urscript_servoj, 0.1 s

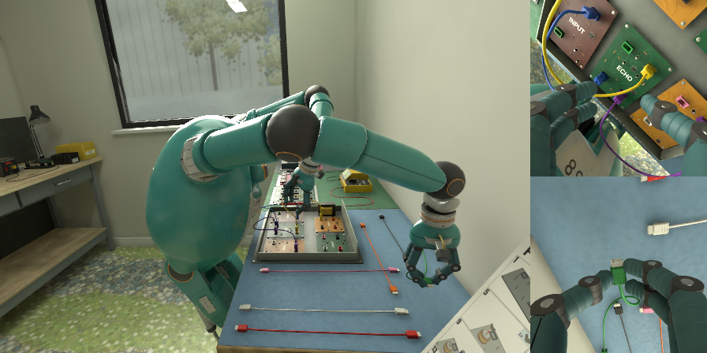R joints 115 73 -117 77 -58 62 24, 567 -361 82, 2 12 -99, -99 15 0, 9, tips 0 -13 145, 12 12 147, -12 13 146. L joints 128 26 -99 106 -52 77 39, 270 -14 119, -33 27 -91, 52 -75 -41, 42, tips 0 30 145, 12 -29 147, -12 -29 146. Torso joints 437. Base. Camera 305 -937 501, -13 95 -28, 99 11 -8
servoj([2.0151, 1.2667, -2.0359, 1.3462, -1.0067, 1.0800, 0.4194]) # right
rq_move(237) # right
set_thumb([0.000, -0.013, 0.145]) # right
set_index([0.012, 0.012, 0.147]) # right
set_middle([-0.012, 0.013, 0.146]) # right
servoj([2.2417, 0.4514, -1.7227, 1.8512, -0.9129, 1.3473, 0.6821]) # left
rq_move(170) # left
set_thumb([0.000, 0.030, 0.145]) # left
set_index([0.012, -0.029, 0.147]) # left
set_middle([-0.012, -0.029, 0.146]) # left
set_torso([0.437])
set_base([0.000, 0.000, 0.0000])

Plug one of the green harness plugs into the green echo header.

servoj([2.1314, 1.2565, -2.0367, 1.3922, -0.9104, 1.0818, 0.6051]) # right
rq_move(255) # right
set_thumb([0.000, -0.002, 0.141]) # right
set_index([0.012, 0.000, 0.143]) # right
set_middle([-0.012, 0.005, 0.143]) # right
servoj([2.2410, 0.5358, -1.7246, 1.8647, -0.8814, 1.3146, 0.7451]) # left
rq_move(169) # left
set_thumb([0.000, 0.031, 0.145]) # left
set_torso([0.436])
set_base([0.000, 0.000, 0.0001])
